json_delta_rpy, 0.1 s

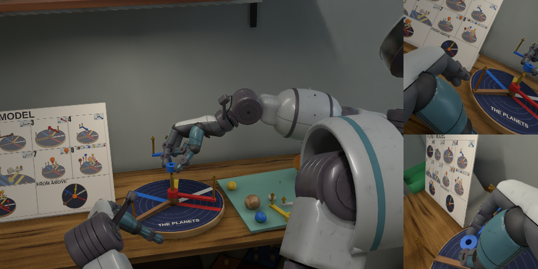R 627 415 142, -45 57 -69, 79 61 -1, 11, tips 22 35 153, 25 77 155, 9 55 79. L 416 534 103, 47 -63 -62, -82 -57 -6, 119, tips 21 14 152, 30 -130 154, 6 -130 154. Base. Camera -573 572 757, 90 -18 -40, -20 -98 -2

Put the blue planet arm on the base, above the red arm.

{"right": {"position": {"x": 0.5, "y": 0.1, "z": -8.5}, "grip": 0.00}}
